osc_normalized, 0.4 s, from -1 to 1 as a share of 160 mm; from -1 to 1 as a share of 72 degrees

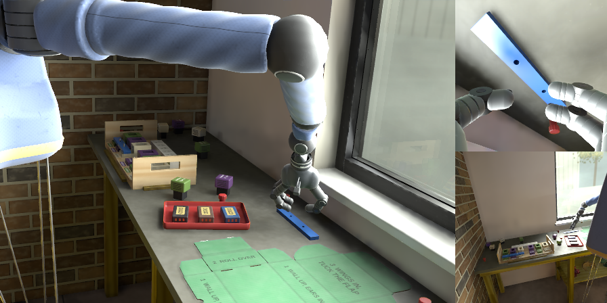R 756 -498 920, 35 20 -92, -44 90 3, 40, tips 0 -33 159, 15 30 160, -15 29 160. Base. Camera -478 -1319 1518, 71 65 -28, 69 -72 6

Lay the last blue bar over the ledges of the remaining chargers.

[-0.017, -0.061, -0.025, -0.101, 0.070, 0.176, 0.49, 0.000, 0.000, 0.000, 0.000, 0.000, 0.000, 0.000, -0.002, 0.008, 0.000, 0.000, 0.000]
